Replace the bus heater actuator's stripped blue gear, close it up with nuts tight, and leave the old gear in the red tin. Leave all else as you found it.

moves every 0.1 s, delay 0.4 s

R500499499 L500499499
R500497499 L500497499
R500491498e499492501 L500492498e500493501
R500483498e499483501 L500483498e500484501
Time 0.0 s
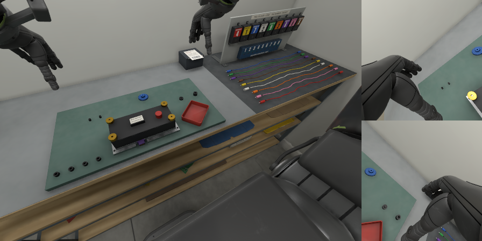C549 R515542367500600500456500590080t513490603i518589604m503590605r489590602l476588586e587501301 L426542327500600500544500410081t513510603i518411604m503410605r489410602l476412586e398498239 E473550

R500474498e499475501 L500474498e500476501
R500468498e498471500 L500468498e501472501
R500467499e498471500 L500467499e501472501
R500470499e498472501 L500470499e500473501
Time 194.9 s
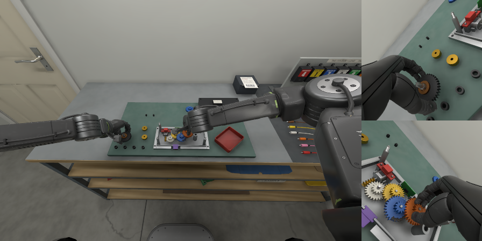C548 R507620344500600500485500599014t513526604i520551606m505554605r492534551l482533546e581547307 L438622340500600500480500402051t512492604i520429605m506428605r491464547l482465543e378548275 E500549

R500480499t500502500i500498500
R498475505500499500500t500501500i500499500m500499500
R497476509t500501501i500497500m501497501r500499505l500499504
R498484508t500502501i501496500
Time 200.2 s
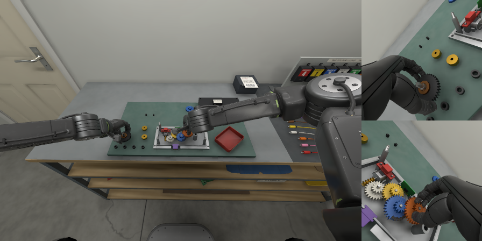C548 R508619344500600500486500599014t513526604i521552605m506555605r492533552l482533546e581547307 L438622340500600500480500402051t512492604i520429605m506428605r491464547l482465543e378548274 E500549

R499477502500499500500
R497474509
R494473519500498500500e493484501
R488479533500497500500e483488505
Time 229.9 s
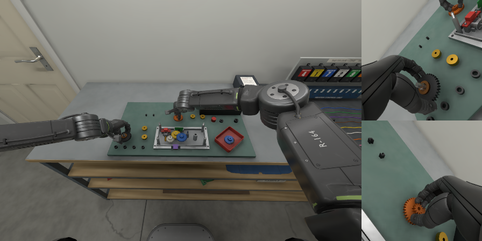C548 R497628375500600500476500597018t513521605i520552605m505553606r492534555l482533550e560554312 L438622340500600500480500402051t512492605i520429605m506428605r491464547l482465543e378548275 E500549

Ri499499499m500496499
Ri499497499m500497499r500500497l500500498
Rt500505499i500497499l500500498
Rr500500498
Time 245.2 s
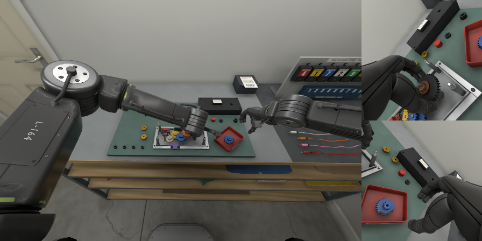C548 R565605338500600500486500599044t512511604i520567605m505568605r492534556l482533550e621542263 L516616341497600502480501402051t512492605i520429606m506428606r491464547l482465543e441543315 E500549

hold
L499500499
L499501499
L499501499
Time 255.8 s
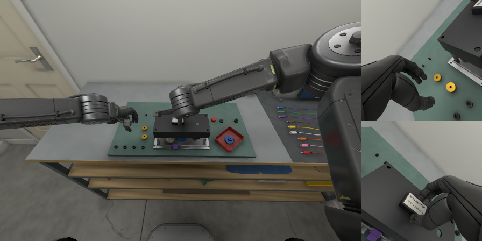C548 R499600342501600500502500600024t513521604i520558605m505558605r491534548l482534543e568526307 L451605342501600500480500402034t513484604i520438606m505437605r491466556l482467550e383538282 E500549

R501518500
R501522500
R501522499
R501520499
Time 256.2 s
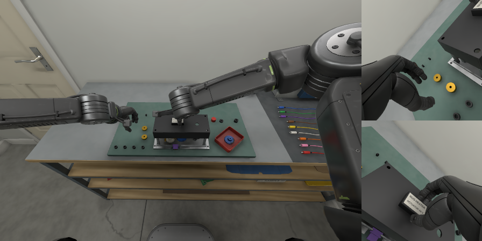C548 R499601342500600499503501600024t513521604i520558605m505558605r491534548l482534543e568526307 L451605342501600500480500402034t513484604i520438606m505437605r491466556l482467550e383538282 E500549

R501513499
hold
hold
hold
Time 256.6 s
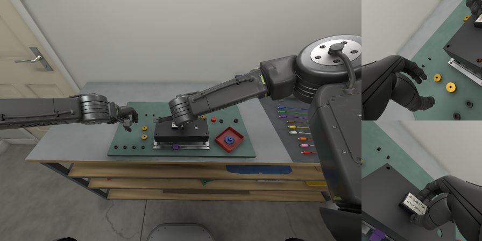C548 R499609343501600499503501600024t513521604i520558605m505558605r491534548l482534543e566532309 L451605342501600500480500402034t513484604i520438606m505437605r491466556l482467550e383538282 E500549

hold
R501500499
R501501499
R501503499e498501501
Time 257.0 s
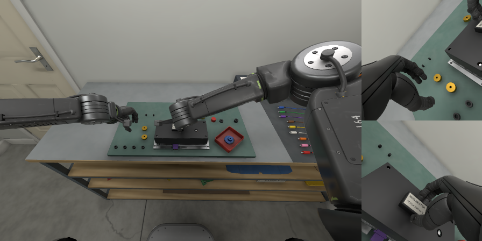C548 R499611343501600499503501600024t513521604i520558605m505558605r491534548l482534543e566533309 L451605342501600500480500402034t513484604i520438606m505437605r491466556l482467550e383538282 E500549

R501504498e498501501
R501505498e498502501
R501505498e498504501
R501505499e499504501
R501505499e499504501
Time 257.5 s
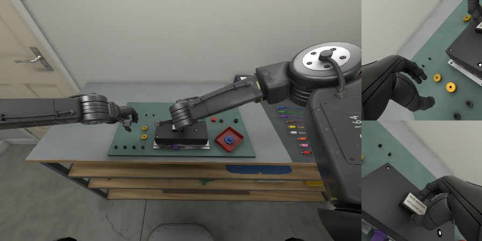C548 R499613343501600499503501600024t513521604i520558605m505558605r491534548l482534543e565534310 L451606342501600500480500402034t513484604i520438606m505437605r491466556l482467550e383538282 E500549

R501504499
hold
Rt502527489i498484495m500487495r500501499l500501499
hold
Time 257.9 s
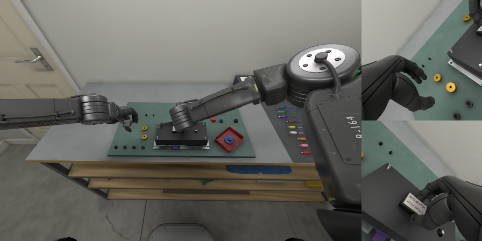C548 R499615343501600499503501600024t513521604i520558605m505558605r491534548l482534543e565535310 L451606342501600500480500402034t513484604i520438606m505437605r491466556l482467550e383538282 E500549

hold
R502500499t501514496i499492498m500493498 L502502499
Rt501500500i500500501m499500500r500499501l500499501 L504504500
Rt500499500i500501500m499501500 L505507500500501500500
R501498499t500501500 L507509501500502500500
R501490499t500501500i500501500 L507512501
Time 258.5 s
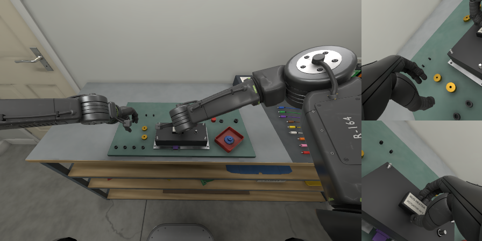C548 R499616343501600500503500600024t513521604i520558605m505558605r491535547l482535543e565536310 L451606342501600500480500402034t513484604i520438606m505437605r491466556l482467550e383538282 E500549

R502480501500499500500t500500499i500501500m500501500 L508514502500502500500
R505473507500497501500t500493500i500507500m501507500r500500501l501500501 L509515502500503501500
R510474516500495501500t500495500i500504500m501504500l500500502 L510515502
R518482532500493501500t500494500i500505500m500505500r500501504l500500503e519490493 L509515502500503500500
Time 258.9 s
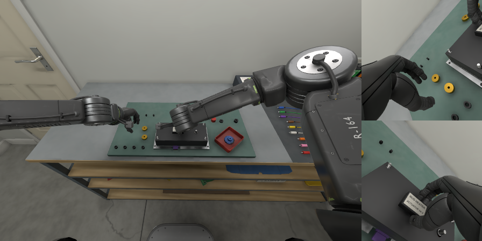C548 R499616343501600499503501600028t513519604i520560605m505560605r492534548l481534543e565536310 L452608342501600500479500402034t513484604i520438606m505437605r491466556l482467550e384539283 E500549

R526491546500492500500t500499500i499500500m500501500r500500504 L509514501
R531496557501491500500l501498503 L508513501500502500500
R533500560501491500500t500501500i500499500r500499504l501499504 L507511501
R530507554501491500500t500507500i500497500m500497500l501500503 L505510501500502500500
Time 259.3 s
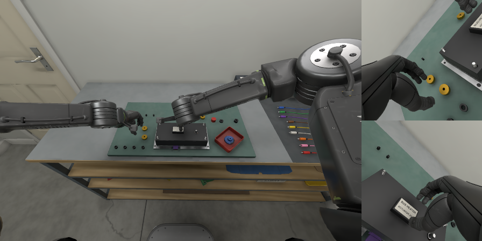C548 R500609345500600499500501600037t513515604i520564605m505564605r492534549l482534544e568532309 L455613343500600500476500403034t513484604i520438606m505437605r491466556l482467550e387541287 E500549

R524516543501492500500t500502500i500498500m500498500l500500502e502517503 L504508500
R516528528501492500500t500506499i500497499m500497499 L503508499
R510537515501493501500t500499500i501500500m500499500 L502507499501501500500
R505536506501494501500 L501506500
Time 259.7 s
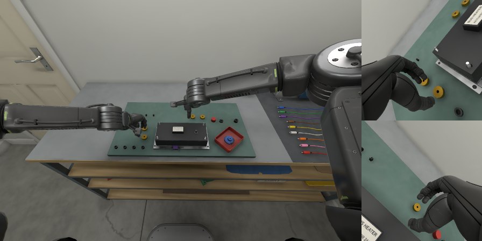C548 R509606362500600499490501600039t513514604i519565605m505565605r492534553l482532548e574532307 L457618344500600499474500404034t513484604i520438606m505437605r491466556l482467550e389543290 E500549

R502530502501496500500 L501504499
R501518500501498500500 L501502499
Ri499500500
R500502498
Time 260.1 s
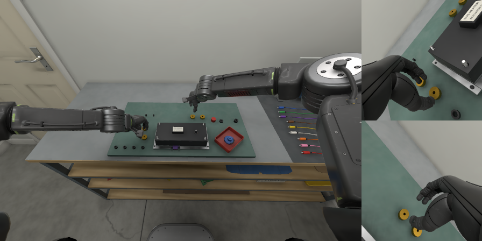C548 R516614374500600499481501598031t513518604i520562605m505563605r492533555l482532550e575539308 L458621344500600500472500404034t513484604i520438606m505437605r491466556l482467550e389545291 E500549

hold
hold
hold
R499508498 L500509498
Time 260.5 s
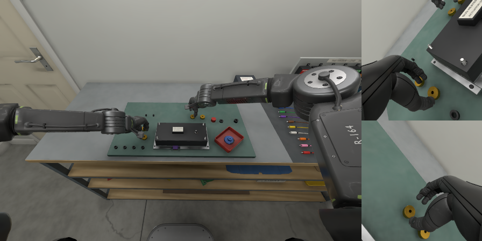C548 R516622375500600500478500597034t513516604i520563605m505563605r492533555l482532550e574544309 L458622344500600500472500404034t513484604i520438606m505437605r491466556l482467550e390546291 E500549

R498516498 L500517497e503507504
R498520498e492512503 L500521497
R499518499 L500519498
R500512499 L500512499
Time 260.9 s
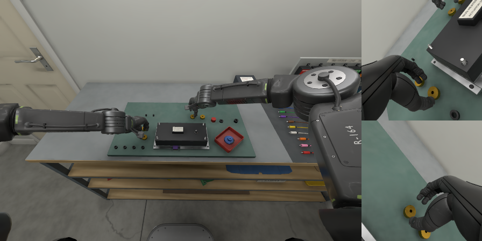C548 R516622375500600500478500597034t513516604i520563605m505563605r492533555l482532550e574544309 L458622344500600500472500404034t513484604i520438606m505437605r491466555l482467550e390546291 E500549

hold
hold
Rt500502500i500497500m500497500 Lt500497500i500504499m500502500
Rt500504500i500495500m500495500 Lt500495500i500507499m500505500
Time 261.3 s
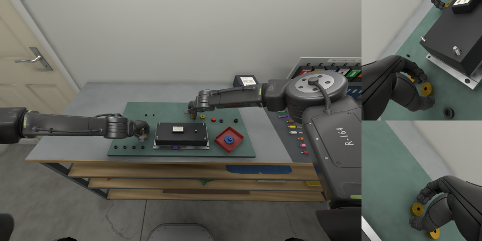C548 R516628375500600500478500597034t513516604i520563605m505563605r492533555l482532550e573547309 L458628344500600500472500404034t513484604i520438606m505437605r491466555l482467550e391548292 E500549

Rt500504500i500495500m500495500 Li500506500
Rt500504500i500495500m500495500 Lt500496500i500504500m500505500
Rt500503500i500495500m500495500 Lt500496500i500504500m500505500
Rt500503500i500495500m500495500 Lt500496500i500505500m500505500
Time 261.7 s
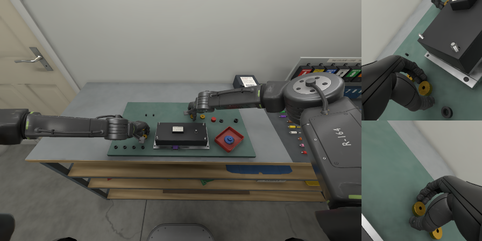C548 R516629375500600500478500597030t513518604i520560605m505560605r492533555l482532550e572548310 L458629344500600500472500404030t513482604i520441605m505439605r491466556l482467550e391549292 E500549

Rt500499500i500494500m500500499 Lt500501500i500501500m500502500
Ri500494500m500501500 Lt500494498i500502499m500502499
Rt500504499i500498499m500497499 Lt501488497i499504498m500504498r500500498l500500498
Rt501511498i500498499m500494499r500501499l500501499 Lt501483495i499506498m500506497l501500498
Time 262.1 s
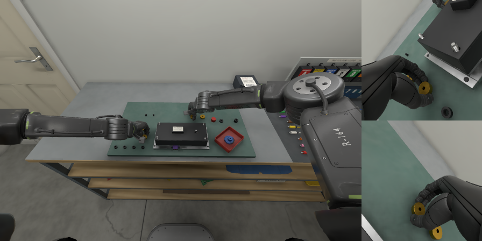C548 R515629375500600500478500597022t513521604i520555606m505556606r492533555l482532550e572548309 L458629344500600500472500404022t513479605i520445605m505444605r491466555l482467550e391549292 E500549

Rt501512498r500500497l501500498 Lt501485496r500500497
Rt501509498m500497499 Li499507498m499507497l501500498
Rt501509498i499496498m500495498r500500498l501500498 Lr500500498
Rt501510498i499495498m500494498r500500498l501500498 Lr500500498l500500498
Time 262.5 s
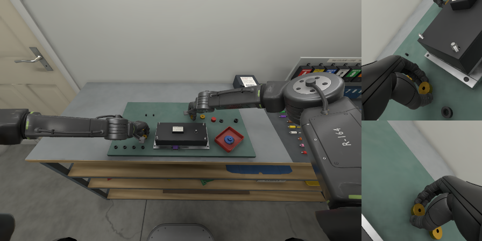C548 R516629375500600500478500597020t513520604i520552605m505554605r492534555l482533550e572548310 L458629344500600500472500404019t513477604i520446605m506445605r491467554l482467548e391549292 E500549

Rr500500498 Lm500507498r500500498l500500498
Rt500511498r500500498l500500498
Rt500512497r500500498l500500498 Lr500500498l500499498
R501494499500496500500r500500498 L500495499500497500500
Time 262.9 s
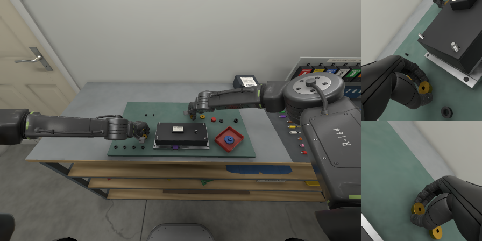C548 R516629375500600500478500597019t513522604i520553605m505555605r492534552l483533548e572548310 L458629344500600500472500404019t513477604i520446605m505445605r492467552l482467547e391549292 E500549

R501484499500489500500i499495499r500501498l500500498 L500486499500492500500
R501475499500480500500m499493497e513492496 L501477499500483500500r500499498l500499499
R501469498500470500500t501512497i499494498l500501499e517491494 L501472499500473501500
R501467498500463500500r500501499 L502470498500467501500
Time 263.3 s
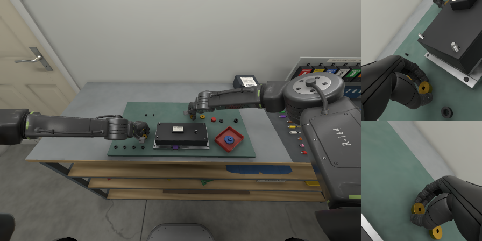C548 R516629375500600500477500597019t513522605i520553605m505554605r492533550l482533545e572548310 L458629344500600500472500404019t513477604i520446605m505445605r492467550l482466544e391549292 E500549

R502466498501460501500t501514496m500493497 L502470498500464501500e518488516
R502468496501459501500t501515496i499493498m500492497l500501499 L504471498500463500500e527477521
R504472492500458501500r499501499 L506473497500462500500r500499499e535466524
R506478487500458501500 L509477495500462501500e545457526
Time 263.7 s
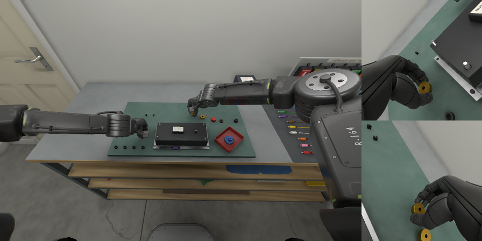C548 R516622374501600499454501589019t513522604i520552605m505554605r492534548l482533544e576545308 L458622344500600500493500400019t513477604i520446605m505445605r492466548l482465543e392548293 E500549

R508483482500458501500l500501500 L511480493500461501500e555450524
R510488477500458501500 L514484491500461501500e563448521
R512492473500458500500 L517488490500461501500e569454517
R513496470500458500500 L520491488500461501500e569461512
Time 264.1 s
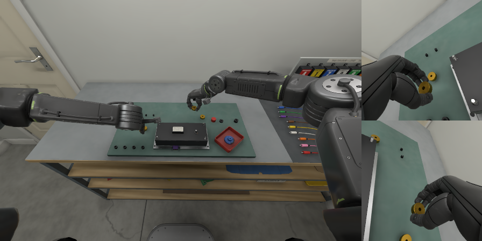C548 R516612373501600500419501558018t513522604i520552605m505554605r492535547l482534543e582547306 L459613343501600500535499406019t513477604i520446605m505445605r492465547l482465543e399541298 E500549

R513498468500457500500 L524494487500462501500e568472509
R514500467499458500500 L526497486500462501500e565481506
R514500468499458499500e495498502 L526499485500462501500e560488504
R512502471499461499500e491491505 L523502487500465501500e553493501
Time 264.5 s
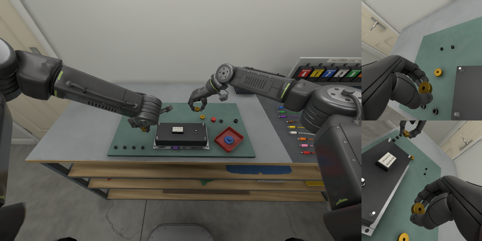C548 R519608366500600500401500514018t513522604i520552605m505554605r491536547l482535543e584553305 L464609340500600500572499431019t513477604i520446605m505445605r492465547l482465543e417525305 E500549

R509506478500465499500e485488507 L517505490500469500500e545496499
R505507486499474499500e484490507 L509506493500477500500e533498498
R502505493499485499500 L504504497
hold
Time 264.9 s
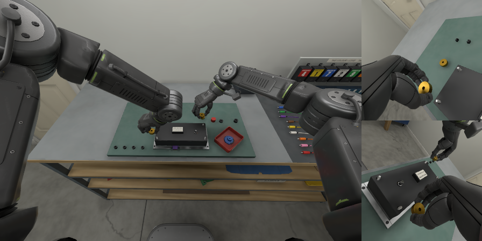C548 R524608354499600501408500461018t513522604i520552605m505554605r491536547l482535543e584553304 L473608335499600500596501473019t513477604i520446605m505445605r492465547l482465543e443516307 E500549

hold
hold
hold
hold
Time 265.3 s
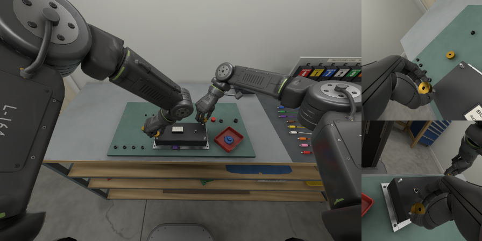C548 R525610351500600500419500441018t513522604i520552605m505554605r491536547l482535543e581551306 L475610334499600499600501493019t513477604i520446605m505445605r492465547l482465543e451515306 E500549

hold
L498500499
R499500499
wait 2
R499499498 L499499499
hold
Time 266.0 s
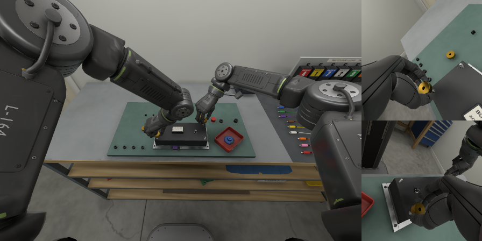C548 R525610351500600500419500441018t513522604i520552605m505554605r491536547l482535543e581550306 L475610334499600499600501493019t513477604i520446605m505445605r492465547l482465543e451515306 E500549

hold
L499500499
R499501498 L499501500
R499503498 L499503501
R500504498 L499504501
R500504499 L499504500
R500503499 L499503499
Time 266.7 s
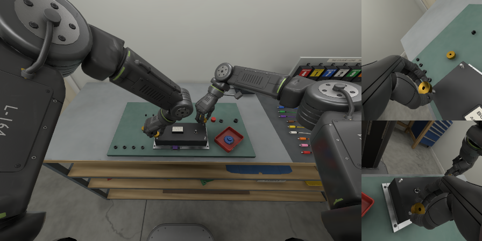C548 R525610351500600500419500441018t513522604i520552605m505554605r491536547l482535543e581551306 L475610334499600499600501493019t513477604i520446605m505445605r492465547l482465543e451515306 E500549

R499502498 L499502499
R499502498 L499502499
R499502498 L499502499
R499502499 L500503499
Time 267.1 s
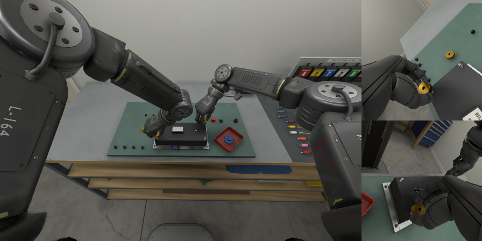C548 R525611351500600500419500441018t513522604i520552605m505554605r491536547l482535543e581551306 L475612334499600499600501493019t513477604i520446605m505445605r492465547l482465543e451516307 E500549

R499503499 L500503499
R500503499 L499504498
R500503498 L499503498
hold
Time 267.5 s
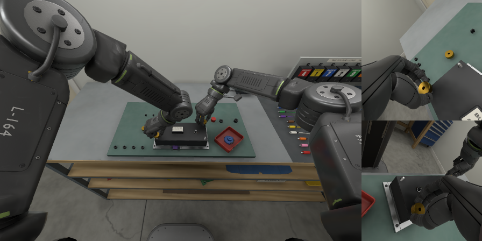C548 R525613351500600500419500441018t513522604i520552605m505554605r491536547l482535543e581552306 L475612334499600499600501493019t513477604i520446605m505445605r492465547l482465543e452517307 E500549

hold
hold
hold
hold
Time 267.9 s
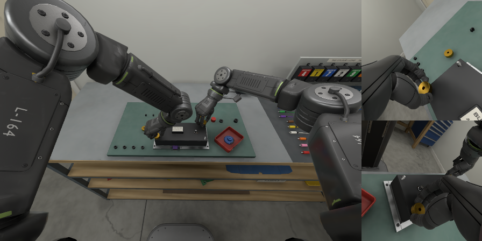C548 R525614351500600500419500441018t513522604i520552605m505554605r491536547l482535543e580553306 L475614334499600499600501493019t513477604i520446605m505445605r492465547l482465543e452518307 E500549

R499499498501501500500 L499499499501501499500
R499500498501506500500 L499499499501505499500
R499500498501519500500 L499498499501518499500
R499500498500534500500e526494488 L500499499501534500500
R499499498500547500500 L500499499500549500500e481492497
R499499498500555501500 L500499499500558500500e464499500
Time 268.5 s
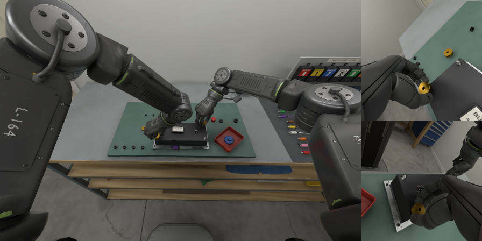C548 R525614351500600500419500441018t513522605i520552605m505554605r491536547l482535543e581553306 L475614334500600500600500492019t513477604i520446605m505445605r492465547l482465543e452518307 E500549

R499499498501559501500 L500499498500562500500e446510503
R498499498501559501500 L501499498500561500500e441513501
R498499498500549502500 L501499498501551500500
R499499498500536502500 L501499498501538499500e460510496
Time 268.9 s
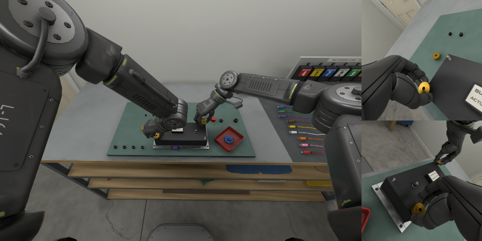C548 R525614351501600500401501485018t512522604i520552605m505554605r491536547l482535543e591549301 L475614335500600500584500446019t513477604i520446605m505445605r492465547l482465543e446515307 E500549

R499499498500527502500 L500499498501529499500e465513496
R499500498500523501500 L500499498500524499500e465517496
R499499498500522500500e466455505 L500499498500523500500e466517495
R499500496500523499500e475470504 L500499498500524500500e465519493
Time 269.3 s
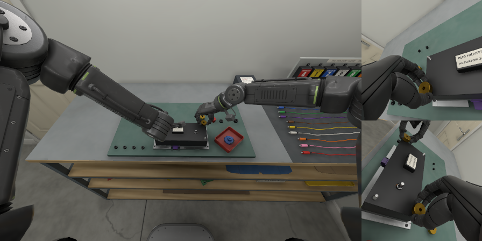C548 R525614351500600500410500543018t511522604i520551605m505554605r491536547l482535543e595537297 L475615334500600500537500407019t513477604i520446605m505445605r492465547l482465543e430519307 E500549

R499500496500526499500e500501500 L500499498500527500500e462522491
R499500497500530500500t503514496m501490496e520529498 L500499498500530500500e459524488
R501499500501532501500e525542498 L501499498500533500500e458525485
R502499501502539500500i499498499 L501499497500540499500e457528480
